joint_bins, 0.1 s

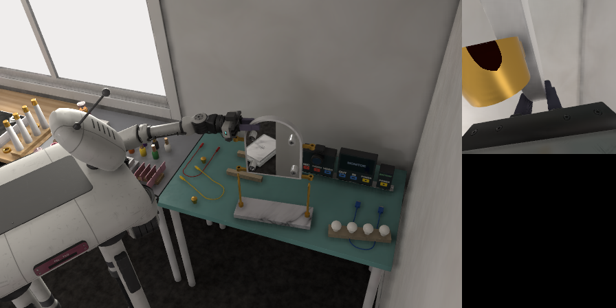R joints -85 99 76 118 -11 16 -97, 753 2 480, 63 -77 11, 78 63 -1, 24. Torso joints 613. Base. Camera 17 -985 1415, 40 64 -66, 81 -58 -8

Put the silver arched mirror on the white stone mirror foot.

127 126 129 130 128 127 129 0 128 128 128 128
